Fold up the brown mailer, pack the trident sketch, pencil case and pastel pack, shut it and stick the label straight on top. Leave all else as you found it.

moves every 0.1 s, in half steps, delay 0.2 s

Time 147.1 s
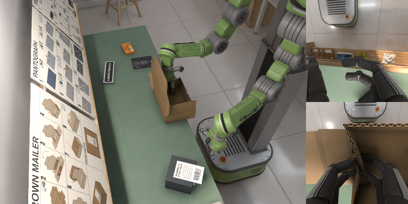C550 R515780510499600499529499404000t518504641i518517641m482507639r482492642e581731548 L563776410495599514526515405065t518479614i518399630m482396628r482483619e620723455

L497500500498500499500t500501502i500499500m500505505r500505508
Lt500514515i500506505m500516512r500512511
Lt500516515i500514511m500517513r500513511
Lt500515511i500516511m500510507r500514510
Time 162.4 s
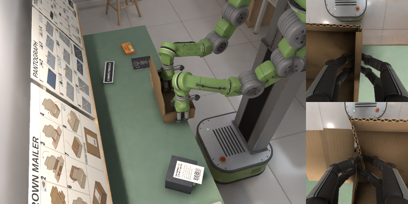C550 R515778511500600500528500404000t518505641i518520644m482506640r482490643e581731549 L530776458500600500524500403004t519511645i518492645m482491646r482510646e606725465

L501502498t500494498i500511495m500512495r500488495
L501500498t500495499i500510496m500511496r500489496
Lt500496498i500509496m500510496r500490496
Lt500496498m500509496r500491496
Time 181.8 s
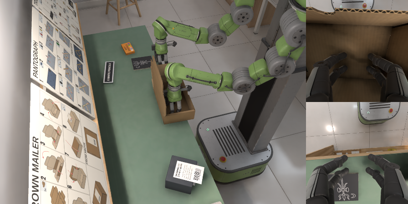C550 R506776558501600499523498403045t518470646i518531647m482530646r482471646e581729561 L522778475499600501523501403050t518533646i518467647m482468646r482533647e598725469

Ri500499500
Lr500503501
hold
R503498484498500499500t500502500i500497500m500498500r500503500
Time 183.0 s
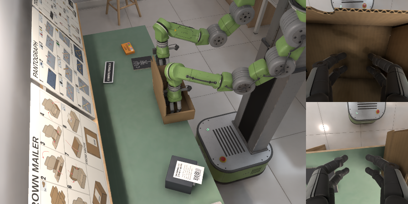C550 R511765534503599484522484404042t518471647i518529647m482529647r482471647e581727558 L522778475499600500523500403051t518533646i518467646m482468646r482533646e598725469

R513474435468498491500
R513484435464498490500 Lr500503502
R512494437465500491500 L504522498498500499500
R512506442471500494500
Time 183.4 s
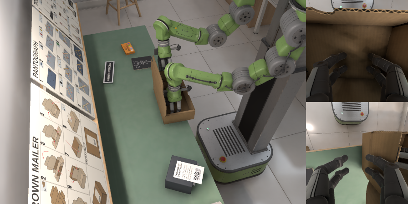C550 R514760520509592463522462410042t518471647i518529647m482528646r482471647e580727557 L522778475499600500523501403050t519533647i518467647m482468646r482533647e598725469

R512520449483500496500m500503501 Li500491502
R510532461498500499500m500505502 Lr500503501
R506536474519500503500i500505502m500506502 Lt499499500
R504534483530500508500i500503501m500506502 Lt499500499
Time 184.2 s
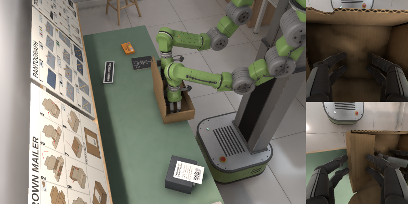C550 R517768510506597475522474406044t518471647i518530647m482532648r482471647e581730553 L522778475499600500523501403050t518533646i518467647m482468646r482533647e598725469

R500514494536500507500 L504524498i500491501
R500512494528500508500i500499501
R498508496515500505500i500498501m500499500
R497504500m500499500 Lr500504501
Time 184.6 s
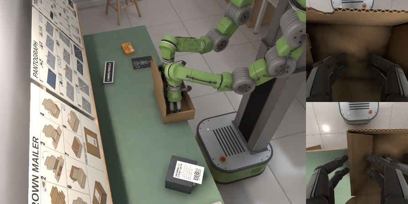C550 R517771509500600499523499403043t518471647i518530646m482530647r482471647e581728548 L522778475499600500523501403051t518532646i518466646m482468646r482532646e598725469

Li500492502
hold
R497508503t500505500i500499500m500495500r500505500 Lt501501500r500505501
R496518507 Lt501501501m500499501
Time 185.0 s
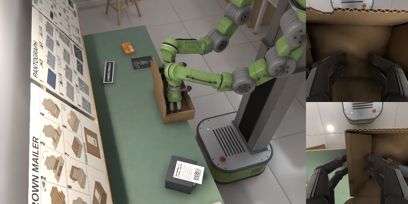C550 R517771509500600500523500403043t518471647i518530647m482530647r482471647e581728547 L522778475499600500523500403051t518533646i518466646m482468646r482533646e598725469

R495526509t500503499i500495499m500496499r500504499 Lr500505502
R495530509t500504498i500490498m500492498r500507498 Lm500498501
R498524506t500506498i500488497m500491498r500509497
Rt500505499i500491498r500507498 Li500492503
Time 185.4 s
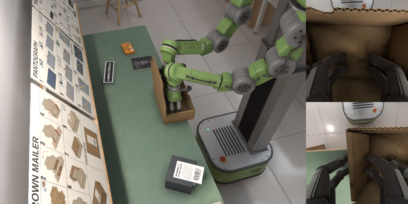C550 R517775511500600500523500403030t518477645i518523646m482523645r482478645e581729548 L522778475499600500522500403051t519533647i518466646m482468647r482533646e598725469

Rt500504500i500494499m500494499r500505499
Rt500496502i500504502m500504502r500495502 Li500493502
Rt500495502i500505503m500505503r500494503 Lt500501500i500492502m500498500
R499504502t500505498i500492498m500492498r500508498 Lm500498500
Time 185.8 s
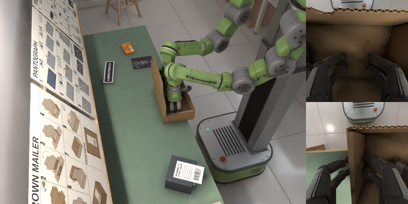C550 R517776511500600500523500403028t518478646i518522646m482522646r482479646e582730548 L522778475499600500522501403051t519533647i518467647m482467647r482533647e598725469

R497504503t500517494i500476491m500477491r500523491
R496502505t500523491i500467485m500468485r500532485
R496500505t500518492i500472486
Ri500474487m500475488r500526487 Lt499501500m500501500
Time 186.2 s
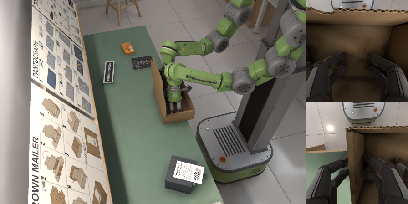C550 R517777512500600500523500403012t518486644i518514644m482513644r482486644e582730549 L522778475499600500522501403051t519533647i518467647m482466647r482533647e598725469

R498496499t500516493i500483493m500484493r500525488 Li500492502
hold
R499496502 L506522500
R500498497i500481491m500482492r500524487 Li500491502
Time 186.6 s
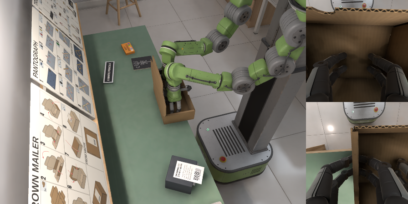C550 R516777513500600500523500403004t518489644i518509643m482509643r482489644e582730549 L522778476499600500523500403051t518534647i518467647m482466647r482534647e598725469

R501498490 Lr500503501
R502498488 Lt500499500
R502498488
L505522497t501499500i500490502r500502501
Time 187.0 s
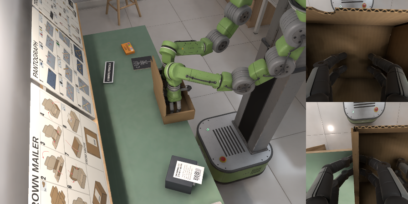C550 R516777512500600500523500403004t518489644i518508643m482508643r482489644e582730549 L521778476499600500523500403050t518534647i518468646m482467647r482535647e598725469

Rt500516492i500482491r500525486 Li500489502r500501501
Lt501499500
R501500493t500514493i500485493m500485493r500522488
R501504496t500513494i500487494m500487494r500521489 Li500489502r500500501
R500508497t500512494i500488495m500489495r500520490 Li500488502
R500512500i500489495r500519490 Lt500499500
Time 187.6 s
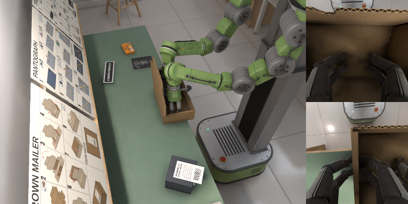C550 R516777512500600500523500403004t518489644i518508643m482508643r482489644e582730549 L521778476499600500523500403049t519533647i518468646m482467647r482534647e598725469

R499516502i500490495m500490496
R499520504t500511495m500490496r500518491 Lt499500500
R499522504i500489496 Lr500501501
Rt500508497i500486494m500486494r500515494 L506524500
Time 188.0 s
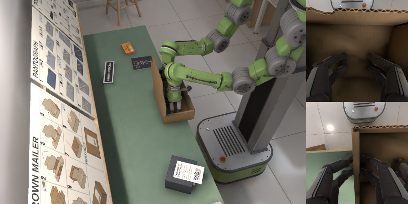C550 R516777513499600500523500403004t519490643i518510643m482510643r482490643e582730549 L522778475499600500523500403050t519532647i518467646m482466647r482533647e598725469

L504526501t500501500
hold
Lt500502500
R499518502t500507497i500488495m500489495r500513494 L506506500t500506500i500486502m500496500r500505501
R499514502t500506498i500490496m500490496r500512495 L507470498t500506500r500506501
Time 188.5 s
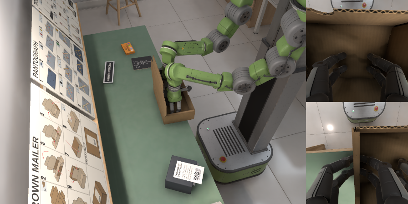C550 R516777513499600500523500403004t519490643i518510643m482510643r482490643e582730549 L522778475498600500523500403050t518532646i518466646m482467647r482533647e598725469

R500510503t500505498i500491497m500491497r500511496 L504434495t500503500i500487501r500506501
R502506504r500510496 L501408496i500502499m500499500r500501499
R502502504t500505498i500491497m500492497 L506412481500504500500t500499500i500509498r500499499
R502498504t500504499i500491497r500509497 L511424454500510497500i500509499r500498499
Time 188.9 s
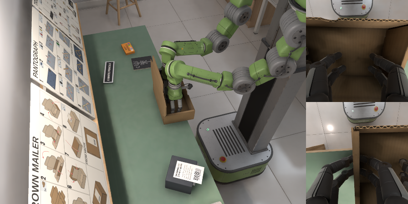C550 R516777513500600500523500403005t519490644i518510643m482510643r482490643e582730549 L522767474499600500523500403068t518537646i518454648m482463647r482538648e598722469

R490496499 L514440425500514497500i500506499
R471496491500498500500i500492497e488498495 L515456405498520499500e506460471
R452498485500496500500m500492497e456486478 L517466396500522500500e509462468
R446496483i500493497e447480476 L518470392500524500500
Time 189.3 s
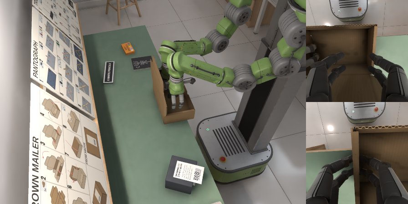C550 R514777513500600500523500403005t519488644i518510643m482510643r482489644e580729548 L524755464499600500516500401058t518537646i518463647m482463647r482537647e598715465

R446496483500496500500r500509496e449478477 L518470392498524499500
R446498486e453478478 L517470394498524499500
R458498491499496502500e462482483 L515474418498518499500
Re481490492 L509486458
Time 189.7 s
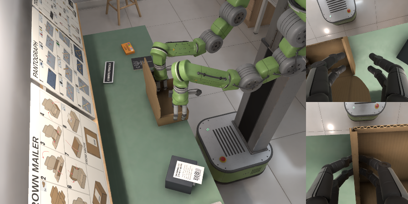C550 R502777509501600500527500404005t519488645i518510644m482510644r482489644e569725544 L528749439500600501496501400058t518537646i518463646m482463647r482537647e599709458

hold
R503496503
R502498501
hold
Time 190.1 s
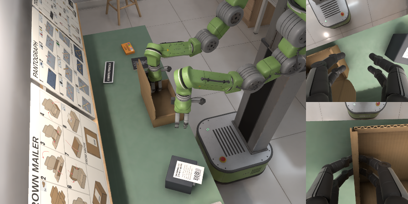C550 R499776508500600500528500404005t519489644i518510644m482510644r482489644e567724543 L529747434500600500493500400058t518537646i518463646m482463647r482537647e599707456

hold
L500500500
L500500503
hold
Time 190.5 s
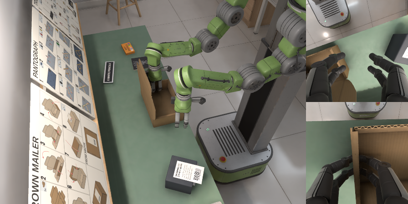C550 R499776508500600500528500404005t519489644i518510644m482510644r482489644e567724543 L529747434500600500493500400058t518537646i518463646m482463647r482537647e599707456

hold
hold
Rt500502500i500496499m500495499r500505499
Rt500490504i500512505m500511505r500489505
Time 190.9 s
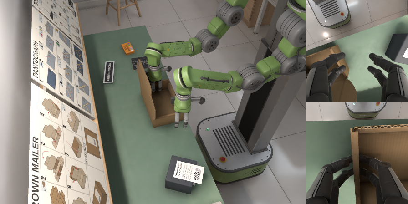C550 R499776508500600500528500404005t519489644i518510644m482510644r482489644e567724543 L528747434500600500493500400058t518537646i518463646m482463647r482537647e599707456

Rt500471508i500537508m500536508r500467508
Rt500454505i500550505m500549505r500451504
Rt500455499i500543499m500545499r500456499
Rt500470495i500531495m500531495r500468495
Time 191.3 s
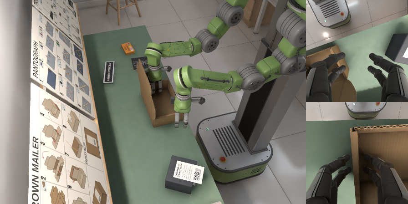C550 R499776508500600500528500404084t519450652i518550652m482550652r482451652e567724543 L528747434500600500493500400058t518537646i518463646m482463647r482537647e599707456

Rt500484495i500518495m500518495r500481495
Rt500492497
hold
Rt500497500
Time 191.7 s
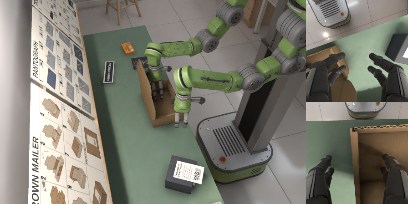C550 R499776508500600500528500404126t519428647i518573647m482573647r482427647e567724543 L528747434500600500493500400058t518537646i518463646m482463647r482537647e599707456

Rt500499500
R502482501t500506500i500494500m500495500r500506500 L518498482500506500500t500501500i500499500m500499500r500501500
R500452503 L544496448500516500500
R500426503500498500500i500495500m500495500r500505500 L568496421500524500500
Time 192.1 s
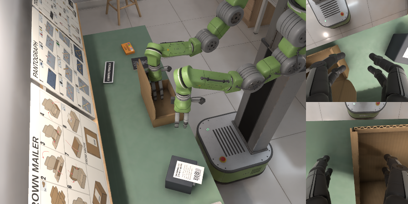C550 R499775508500600500528500404126t519427647i518572647m482573647r482428647e567724543 L529747433500600500491500400058t518537646i518463646m482463647r482537647e600707456

R500418503502496501500i500499500m500499500r500501500 L575494412500526500500
R513428506t500508502i500485503m500486503r500514503 L575496412500526500500
R540446515501502498500t500501500i500499500m500499500r500501500 L573496412500526500500
R566466525500506497500t500506502i500490502m500490502r500510502 L571496414498526499500
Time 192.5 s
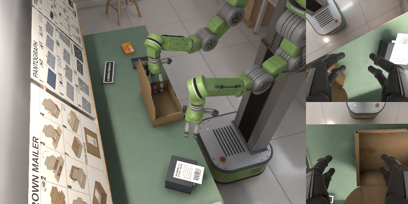C550 R499761509499600500529500404115t519433647i518564647m482565648r482435647e566721542 L543746416499600501474500403059t518537646i518463646m482463647r482537647e608706453

R582482530501508498500t500498499i500506498m500505498r500494498 L573494415498526499500
R591494533501508498500 L574494413498528499500
R593496532501508498500 L575494412498528499500
R574498527 L573494412497526500500
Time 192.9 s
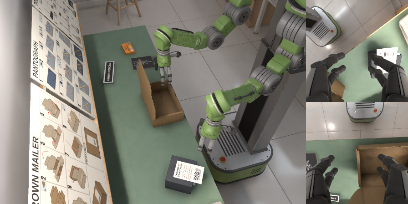C550 R517756515499600500524500403114t519434647i518564647m482565647r482435647e578722548 L560745395500600501454501411059t518537646i518463646m482463647r482537647e612703448

R538498514r500499500 L573494412497526500500
R509500505500502497500i500501500 L571494414498526499500
L570496412498526499500
L556496432498520499500
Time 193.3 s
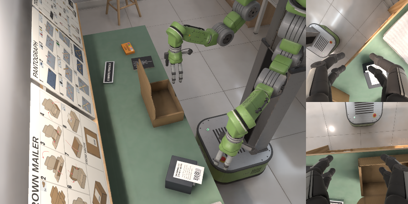C550 R524755517500600500522500402117t519434647i518566646m482566647r482433647e587721552 L574744377500600501438501421059t518537646i518463646m482463647r482537647e615700441

L531496466
hold
L502498504497500500500
hold
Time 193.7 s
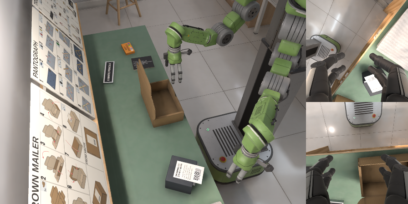C550 R524755517500600500522500402117t519434647i518567646m482566647r482433647e587721552 L580744370500600501433500426059t518537646i518463646m482463647r482537647e616698436

R502500501
L500498503
hold
R505498504
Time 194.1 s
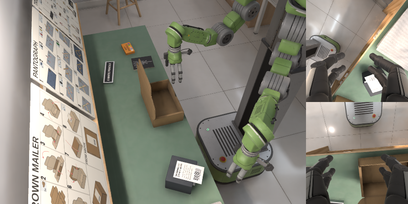C550 R524756517500600500522500402117t519433647i518567646m482566647r482433647e587721552 L580744370500600500433500426059t518537646i518463646m482463647r482537647e616698436

hold
hold
R502500501
hold
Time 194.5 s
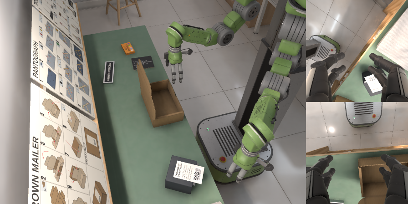C550 R524755518500600500522500402117t519434647i518567646m482566647r482433647e587721552 L580744370500600500433500426059t518537646i518463646m482463647r482537647e616698436

hold
B503494500
B508484500
B514471499
B520460499
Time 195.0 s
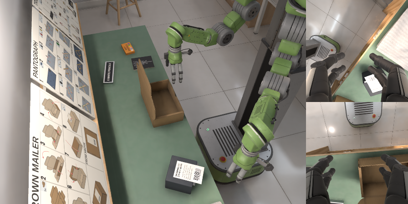C550 R523755519500600501522501402117t519434647i518567646m482566647r482433647e585721554 L579745371499600500433500426059t518537646i518463646m482463647r482537647e614698439

B525451499
B528444499
B529441498
B529440498
